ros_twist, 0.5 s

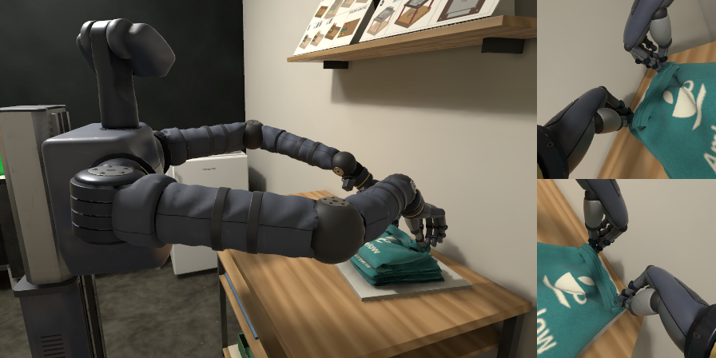R 748 -49 919, 28 1 -96, 81 54 24, 0, tips 12 41 125, 21 49 125, 6 54 127, -12 47 121, -27 49 109. L 745 90 917, 28 1 -96, -82 52 -23, 0, tips 15 -46 125, 23 -56 127, 5 -45 124, -13 -47 122, -28 -49 109. Base. Camera 204 -758 1300, 19 95 -26, 98 -20 -1

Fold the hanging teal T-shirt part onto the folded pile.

right_twist: {linear: {x: 0.007, y: -0.003, z: -0.037}, angular: {x: 0.00, y: 0.00, z: 0.00}}
right_gripper: {position: 0.000}
right_thumb: {thumb_x: 0.000, thumb_y: 0.000, thumb_z: 0.000}
right_index: {index_x: 0.000, index_y: 0.000, index_z: 0.000}
right_middle: {middle_x: 0.000, middle_y: 0.000, middle_z: 0.000}
right_ring: {ring_x: 0.000, ring_y: 0.000, ring_z: 0.000}
right_little: {little_x: 0.000, little_y: 0.000, little_z: 0.000}
left_twist: {linear: {x: 0.010, y: 0.002, z: -0.044}, angular: {x: 0.00, y: 0.00, z: 0.00}}
left_gripper: {position: 0.000}
left_thumb: {thumb_x: 0.000, thumb_y: 0.000, thumb_z: 0.000}
left_index: {index_x: 0.000, index_y: 0.000, index_z: 0.000}
left_middle: {middle_x: 0.000, middle_y: 0.000, middle_z: 0.000}
left_ring: {ring_x: 0.000, ring_y: 0.000, ring_z: 0.000}
left_little: {little_x: 0.000, little_y: 0.000, little_z: 0.000}
cmd_vel: {linear: {x: 0.000, y: 0.000}, angular: {z: 0.000}}
